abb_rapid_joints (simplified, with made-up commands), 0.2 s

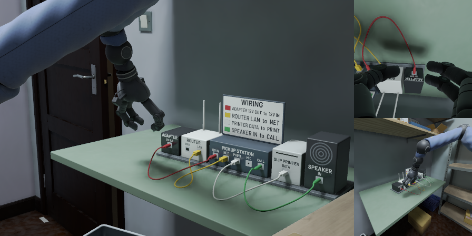R joints 128 32 -114 129 -65 0 82, 679 -77 130, 39 9 -92, -23 97 0, 50, tips 0 -37 160, 15 35 161, -15 35 162. Torso joints 544. Base. Camera -68 -1240 474, 58 78 -22, 80 -60 0
MoveAbsJ [127.8,32.2,-113.7,128.6,-65.4,0.0,81.6], v10, fine, tool0;
g_MoveTo 50.1;
Set_thumb [0.0,-37.2,160.4];
Set_index [15.2,35.5,161.3];
Set_middle [-15.2,35.3,161.5];
Set_torso [543.7];
Set_base [0.0,0.0,0.0];

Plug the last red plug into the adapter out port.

MoveAbsJ [129.6,33.9,-113.5,133.3,-65.1,-3.9,84.5], v150, fine, tool0;
g_MoveTo 50.0;
Set_thumb [0.0,-37.1,160.4];
Set_index [15.2,35.2,161.1];
Set_middle [-15.2,35.1,161.6];
Set_torso [542.7];
Set_base [0.0,-0.1,0.0];
